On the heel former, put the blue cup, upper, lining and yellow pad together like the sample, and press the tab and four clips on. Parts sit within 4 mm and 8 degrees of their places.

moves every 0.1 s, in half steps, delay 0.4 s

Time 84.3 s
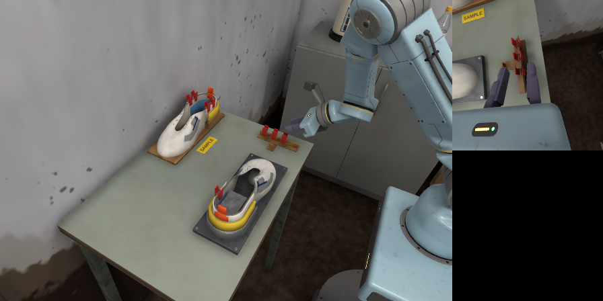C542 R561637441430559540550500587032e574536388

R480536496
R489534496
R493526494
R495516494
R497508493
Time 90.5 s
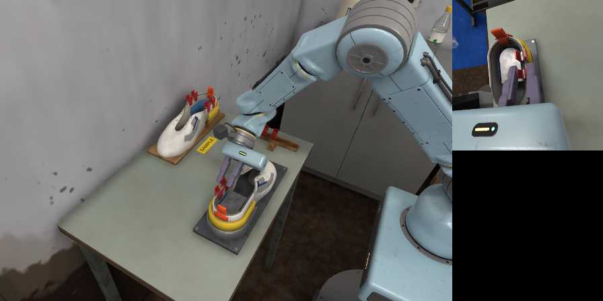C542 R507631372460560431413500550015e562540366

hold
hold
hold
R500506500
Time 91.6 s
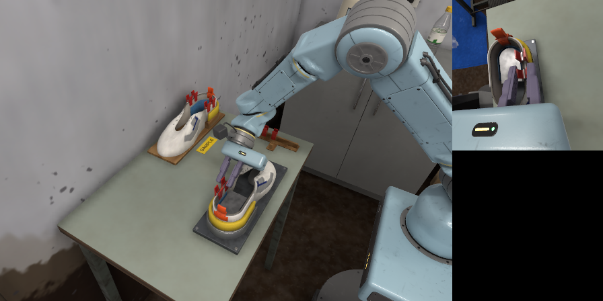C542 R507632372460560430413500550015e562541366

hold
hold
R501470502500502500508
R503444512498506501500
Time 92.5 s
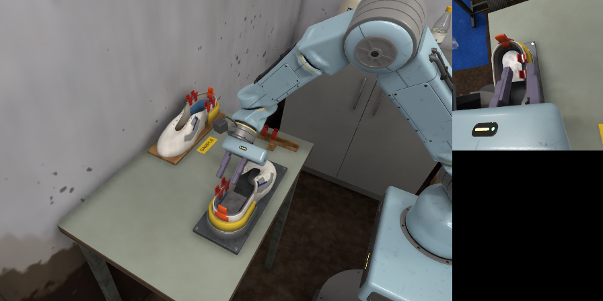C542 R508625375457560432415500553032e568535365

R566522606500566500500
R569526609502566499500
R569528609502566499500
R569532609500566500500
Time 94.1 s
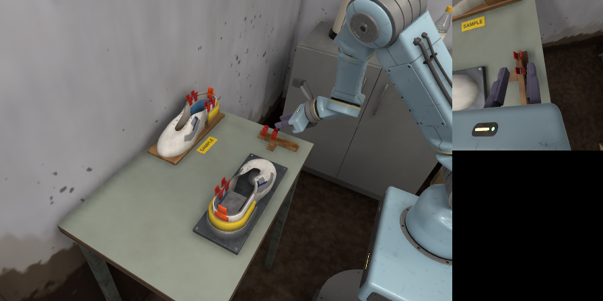C542 R554637445431560540550499587032e572537386

R479530497
R479538497
R487534495
R493526494
R495516494
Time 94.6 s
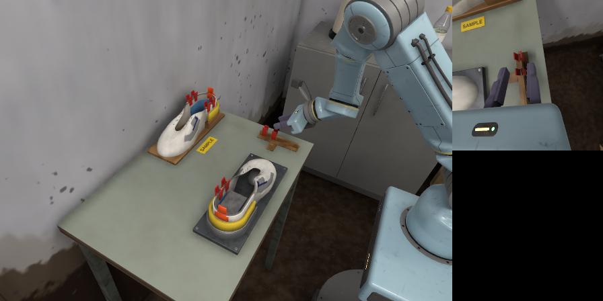C542 R551640445431560540549499587032e570539387

R498508495
hold
hold
hold
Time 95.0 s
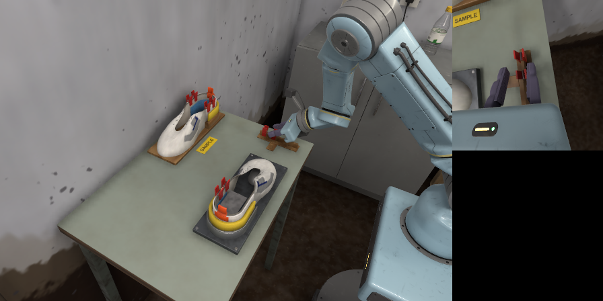C542 R549646444431560540549499587032e566544388

R500500500500500500468
hold
hold
hold
hold
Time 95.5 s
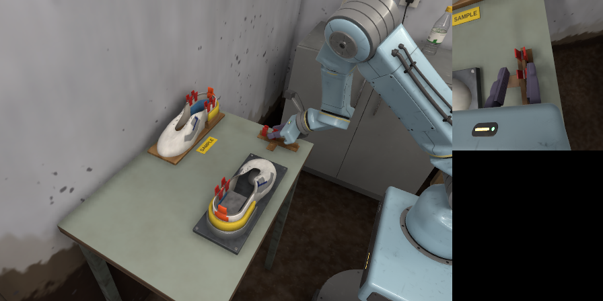C542 R549646443431560540549499587032e565545388

hold
hold
hold
R500478500
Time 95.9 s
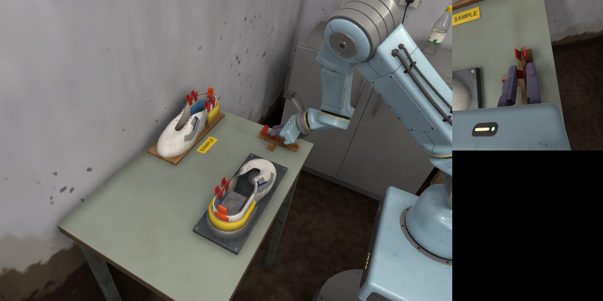C542 R549646443431560540549499587016e565545388

R498454495500498500500
R489426470500484500500
R476412443500468500500
R465422408500448500500
R457444386500436500500
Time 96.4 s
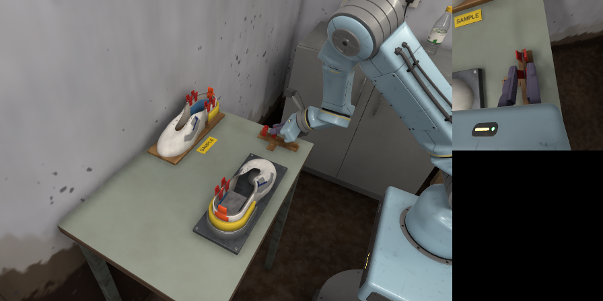C542 R549642443430560539549499587016e568540385

R453464377500430500500
R452474370500426500500
R455484371498426501500e502492471
R456490370497428499500e489500470
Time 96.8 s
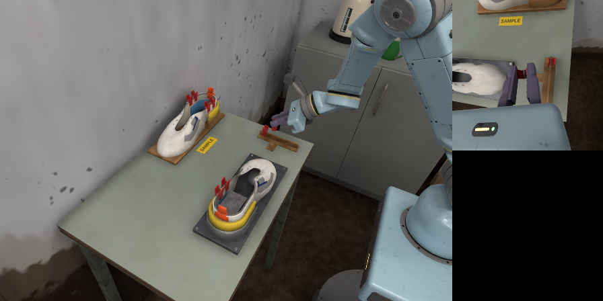C542 R542626425421560514517499599016e581526375

R458498374499430498500e483506473
R460502373500428500500e477512473
R461506375500428500500e468520473
R466510386500434500500e463522473
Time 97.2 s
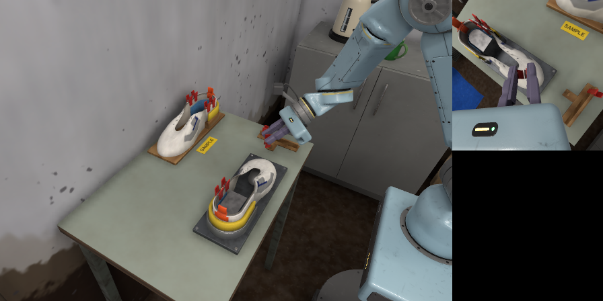C542 R532622398425560472464499593016e583523368

R475514412498450501500e466524478
R484516441498466501500
R491512471500482500500
R495506489500492500500
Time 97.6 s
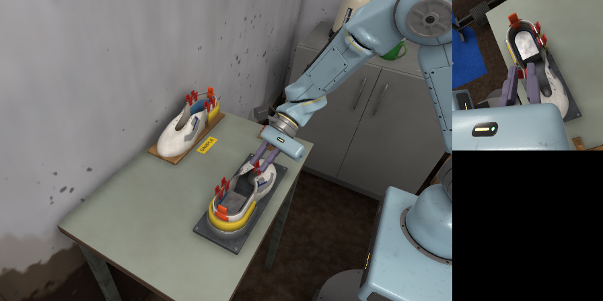C542 R524623372449561439423499563016e577526362

hold
R500500500
hold
hold
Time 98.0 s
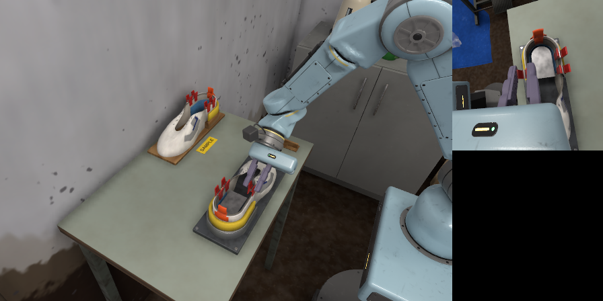C542 R522625364460561431413499549016e573530360

hold
R500510500
R500522500499502498500
R500526500
R501520502
R501512502
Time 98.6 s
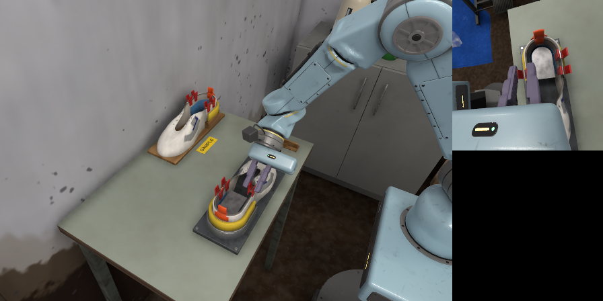C542 R522626364460561431413499549016e572530360

hold
hold
hold
R500508500
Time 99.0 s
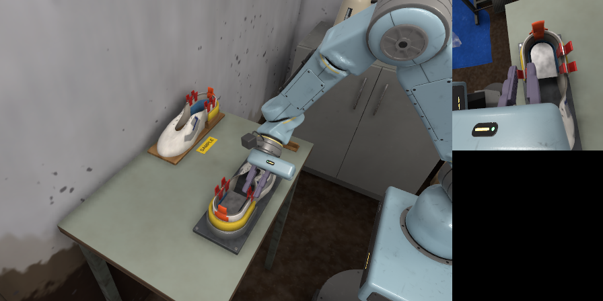C542 R522630364460561431413500550016e569533361

R500516500
R500516500
R500518500
R500520500
R500518500
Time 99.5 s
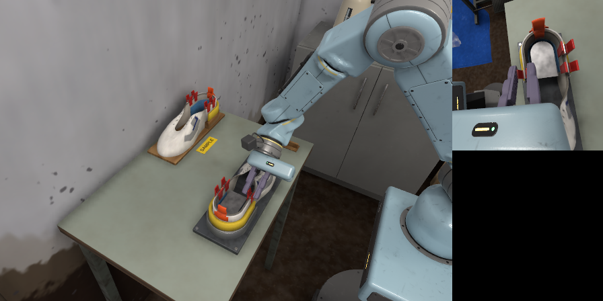C542 R522631364460560431413500550016e568533361

R500508500
R500498500
hold
R499496498
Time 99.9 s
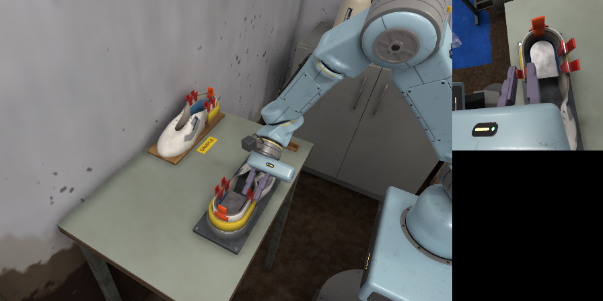C542 R522632364460560430413500550016e568534362

R499494498
R500492500
hold
hold
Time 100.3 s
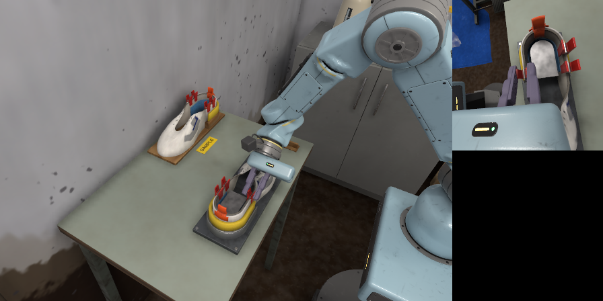C542 R522632364460561431413500550015e568534361

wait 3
R500504500
R500508500
R500508500
hold
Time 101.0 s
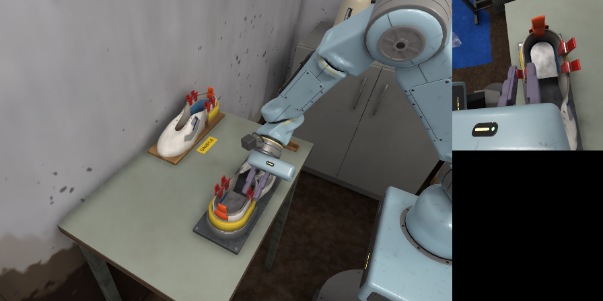C542 R522631364460561431413500550015e569533361

hold
R500500500500500500510
R500500500500500500508
hold
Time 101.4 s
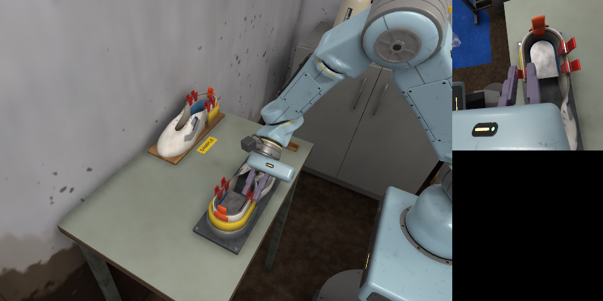C542 R522632364460560431413500550015e568534361

hold
hold
hold
R500470504500500500508
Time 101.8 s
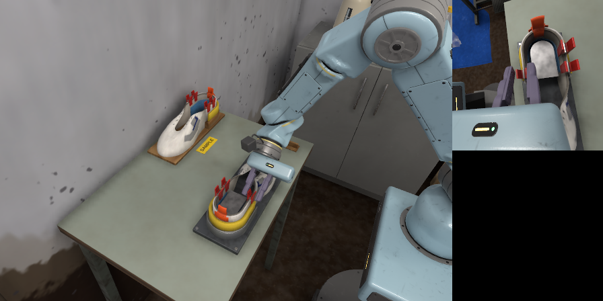C542 R522632364460560431413500550024e568534361

R500444515500506500500
R511448554501528502500
R522470596500552500500e540470521
R530490618500564500500e529482529
R531506622500566500500e516494535
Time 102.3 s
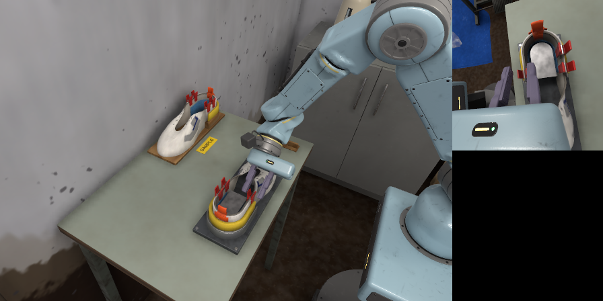C542 R522626365459560432414500551032e572530361

R532518624500566500500e505504540
R533524626501564502500e497510541
R535526625501564502500e491516539
R538528626500566500500
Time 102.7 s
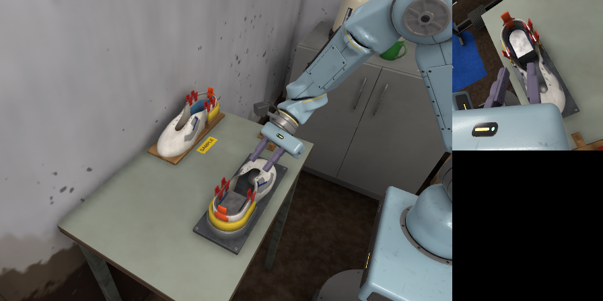C542 R528623388434560455444500583032e579526367

R539530623500566500500
R537532624501566502500
R538532621500564500500
R537530615500560500500
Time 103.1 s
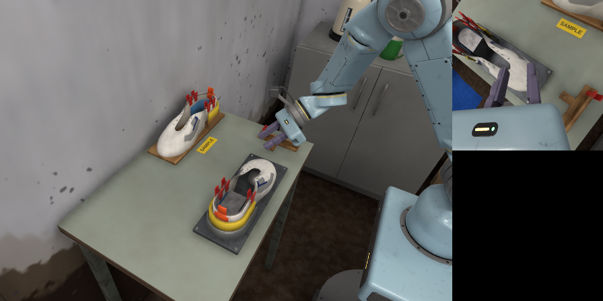C542 R535628415420560491489500599032e578529376

R529524588503546501500
R519518555502532499500
R509510529500518500500
R501502513
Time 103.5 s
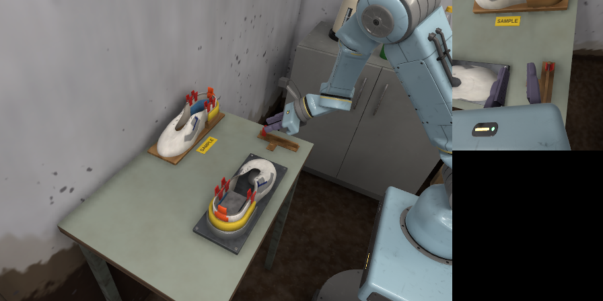C542 R544635441425559529536500593032e574535385

hold
hold
hold
hold
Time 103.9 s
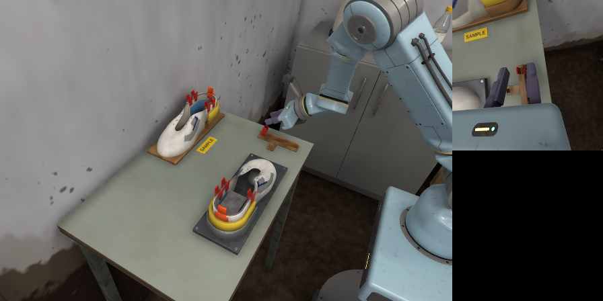C542 R547637449430559540550500587032e572538387

hold
R488516499
R479532497
R480538496
R489534496
R493526494
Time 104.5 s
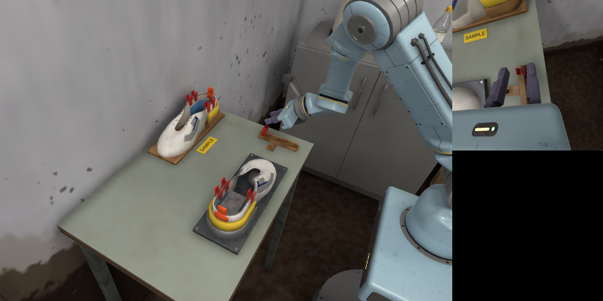C542 R546638449430559540549500587032e571539387

R493518494
R498508495
hold
hold
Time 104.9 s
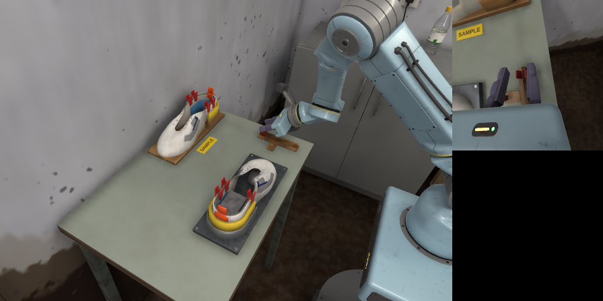C542 R542645448430559540549500587032e565545389

hold
R500500500500500500468
hold
hold
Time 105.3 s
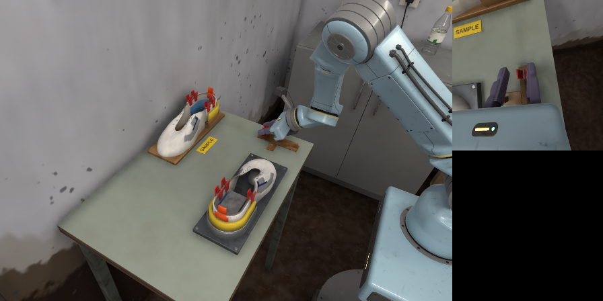C542 R542646448430559540549500587032e565546389

hold
hold
hold
hold
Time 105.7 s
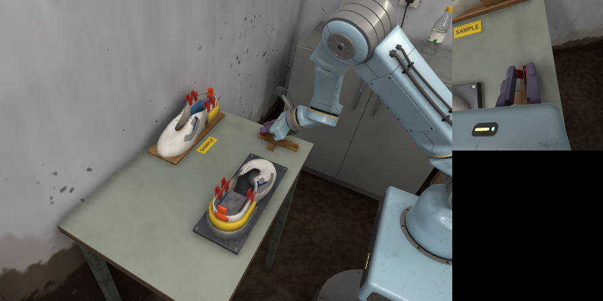C542 R542646448430559540549500587016e565546389

hold
R500480500
R499456498
R494426483500492500500
R485406463500480500500
R477404429500464500500
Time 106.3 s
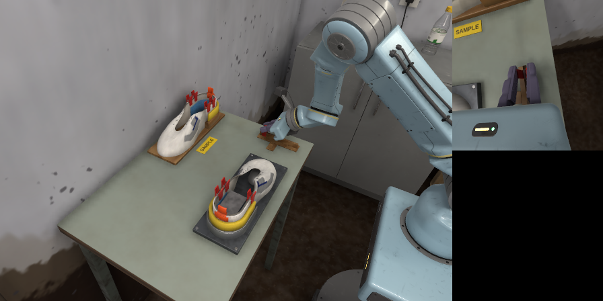C542 R542645448430559540549500587015e566545388

R470420400500452500500
R463436381500440500500e555448451
R463450370500434500500
R460466364500432500500
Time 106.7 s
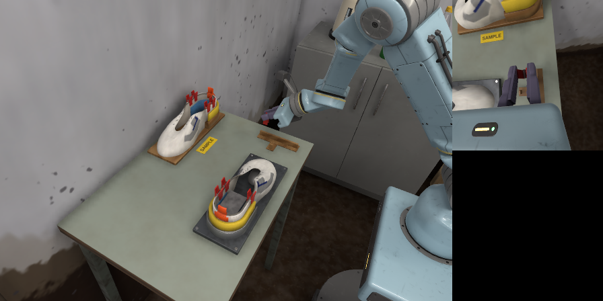C542 R539627439425559530536500593015e578530379

R461476362500432500500
R462484359499430498500
R466492362497430499500
R466504364498430501500e473512475
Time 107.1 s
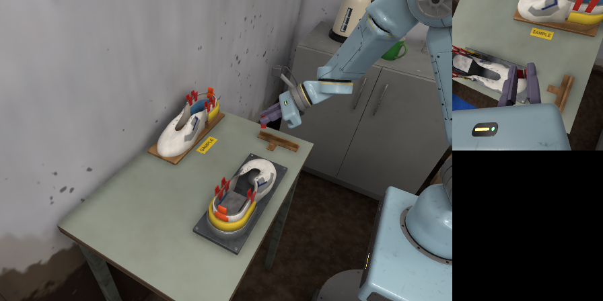C542 R532616413419559494491499600015e588520369

R466514364498432501500e459520473
R469528369500436500500
R476540385500442500500
R484546422499458498500
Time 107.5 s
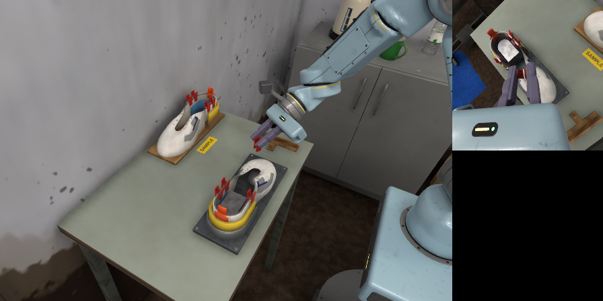C542 R524614383433559455443499582015e587520364

R491542460497478499500
R496528486498492501500
hold
R502502499
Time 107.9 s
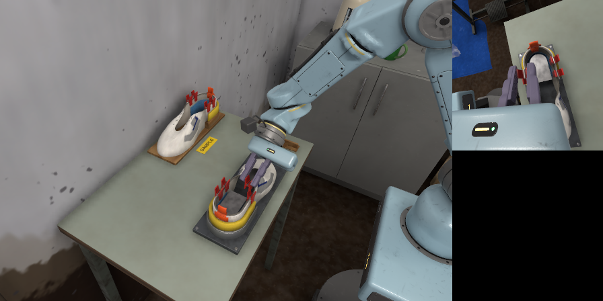C542 R518622359458560432415500553015e576527359

hold
hold
hold
R500510500
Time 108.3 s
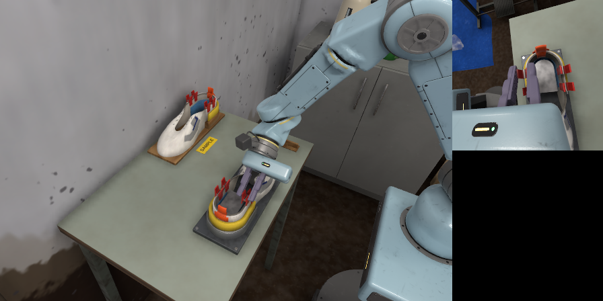C542 R518625357460559430413500549015e573529360

R500520500502500499500
R500526500
R500522500
R501512502
R501504502
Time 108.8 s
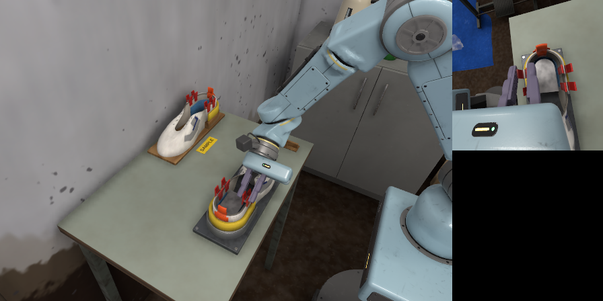C542 R518627357460560430413500549015e572530360

hold
hold
R500508500
R500516500
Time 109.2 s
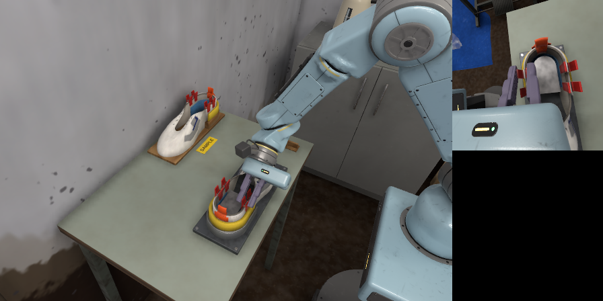C542 R518630357460560430413500550015e570532360

R500516500
R499518498
R499520498
hold
R499506498
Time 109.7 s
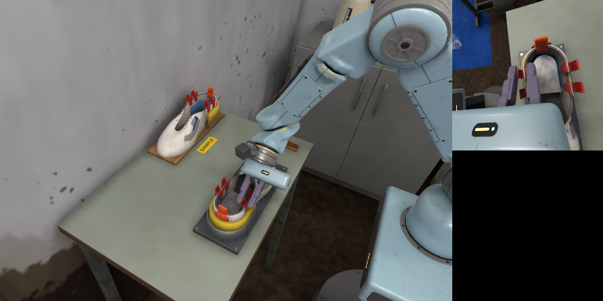C542 R518631357460559430413500549016e569533361

R499498498
R499496498
hold
R500494500
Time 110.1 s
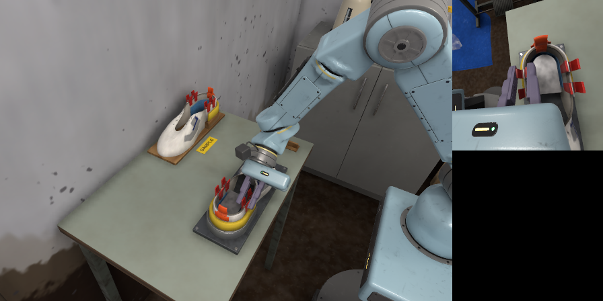C542 R518632358460559430413500550016e568533361

R500492500
hold
R500498500
hold
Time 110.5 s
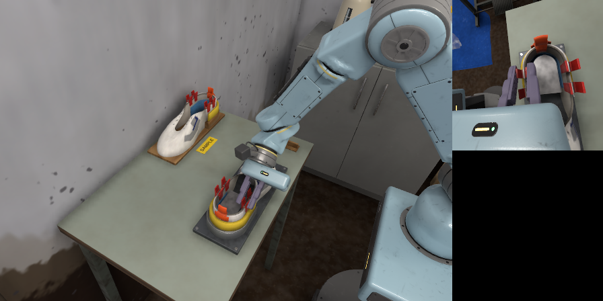C542 R518632357460560430413500549015e569533360

hold
hold
hold
R500506500
R500510500
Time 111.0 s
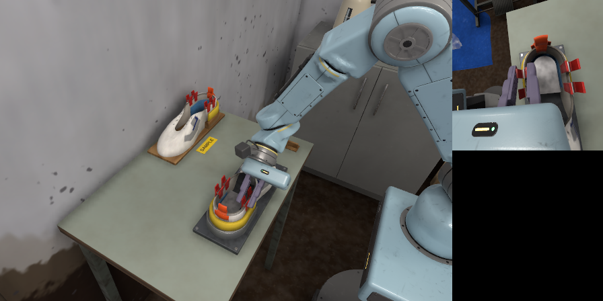C542 R518631357460560430413500550015e569532360

hold
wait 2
R500500500500500500510
R500500500500500500508
hold
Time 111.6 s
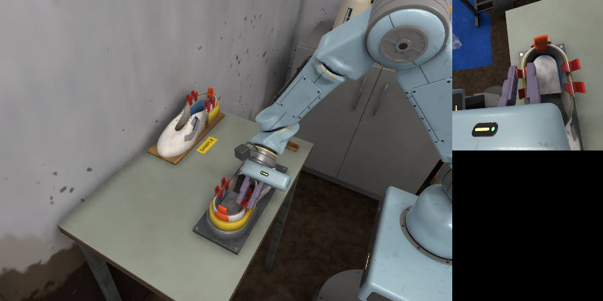C542 R518632357460560430413500549015e569533360

hold
hold
hold
R498474501500500500540e516486491
